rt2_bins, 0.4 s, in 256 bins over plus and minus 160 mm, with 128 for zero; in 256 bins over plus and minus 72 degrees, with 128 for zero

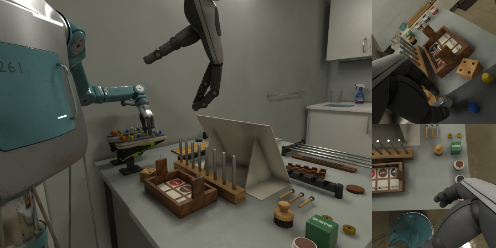R 412 -6 423, -72 23 -65, 69 19 -70, 96, tips 15 -12 123, 21 106 124, 4 106 125. L 150 602 191, 0 0 -100, -72 69 0, 12, tips 15 -28 124, 15 -66 125, 6 -43 74. Base. Camera 482 -394 416, -13 97 -18, 99 13 -4

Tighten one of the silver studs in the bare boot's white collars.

0 128 128 128 128 128 128 0 128 128 128 128 128 128 128 128 128 127 129 129 128 128 208 223 128 128 128 128 128 128 128 128 128 128 128 128
